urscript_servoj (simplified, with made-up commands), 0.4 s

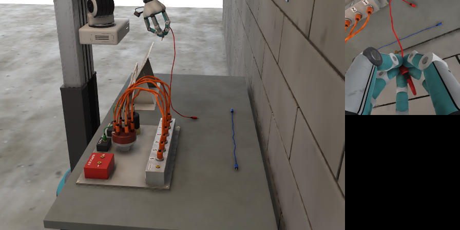R joints 47 -1 124 21 40 -71, 422 -305 435, 38 -7 -92, 92 18 36, 11, tips 0 -13 144, 11 -3 146, 9 10 144, -9 11 144, -11 -3 146. Torso joints 867. Base. Camera 625 -2008 832, -8 90 -42, 100 9 0
servoj([0.8219, -0.0134, 2.1673, 0.3629, 0.7026, -1.2378])
rq_move(237)
set_thumb([0.000, -0.013, 0.144])
set_index([0.011, -0.003, 0.146])
set_middle([0.009, 0.010, 0.144])
set_ring([-0.009, 0.011, 0.144])
set_little([-0.011, -0.003, 0.146])
set_torso([0.867])
set_base([0.000, 0.000, 0.0000])

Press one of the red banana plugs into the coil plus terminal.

servoj([1.0353, 0.0743, 2.3005, 0.6712, 0.5926, -1.6972])
rq_move(241)
set_thumb([0.000, -0.009, 0.142])
set_index([-0.015, 0.008, 0.124])
set_middle([-0.014, -0.003, 0.126])
set_ring([0.014, -0.003, 0.126])
set_little([0.023, 0.007, 0.115])
